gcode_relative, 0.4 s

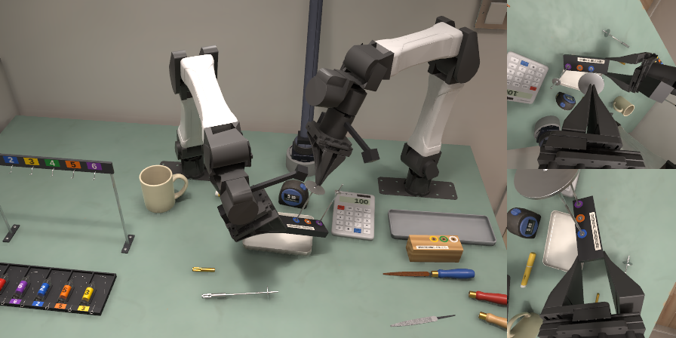R 346 -45 123, -15 35 -92, 91 42 2, 39. L 300 34 208, 25 -35 -90, 27 -87 41, 2. Camera 1100 -7 891, -76 -9 -64, -12 99 0

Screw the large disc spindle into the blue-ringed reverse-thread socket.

T1 G91 G1 X1.8 Y-0.6 Z-0.6 A-0.2 B-0.3 C-0.3 S29.4
T2 G91 G1 X1.7 Y0.6 Z-1.5 A-2.7 B5.9 C13.7 S0.0
